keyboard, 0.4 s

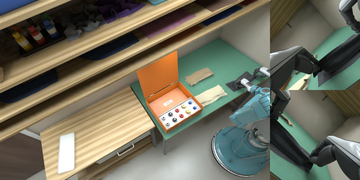R 826 1130 796, -22 88 42, -42 -47 77, 0, tips 14 36 124, 22 45 124, 6 47 125. L 662 1130 705, -22 88 41, 41 47 -78, 0, tips 15 -43 124, 23 -49 125, 3 -46 125. Base. Camera 1178, -13 83 55, 99 16 0

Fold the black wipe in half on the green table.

R> a11 r30 w19 e1 L> a11 r30 w19
